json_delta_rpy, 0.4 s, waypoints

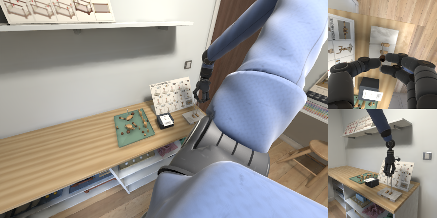R 269 -856 188, 1 1 -100, -90 44 0, 4, tips 0 -15 159, 15 15 160, -15 7 159. Base. Head -56 40. Camera 99 -81 723, 43 -63 -64, -83 -56 0

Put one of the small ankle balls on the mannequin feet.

{"arm": {"position": {"x": -0.6, "y": -1.0, "z": -11.8}, "rotation": {"roll": 11.8, "pitch": -3.8, "yaw": -0.5}, "grip": 0.00, "thumb": {"thumb_x": 0.0, "thumb_y": 4.0, "thumb_z": -2.0}, "index": {"index_x": 0.0, "index_y": -6.4, "index_z": -3.1}, "middle": {"middle_x": 0.0, "middle_y": -0.6, "middle_z": -0.6}}, "head": {"pan": 0.1, "tilt": 0.0}}
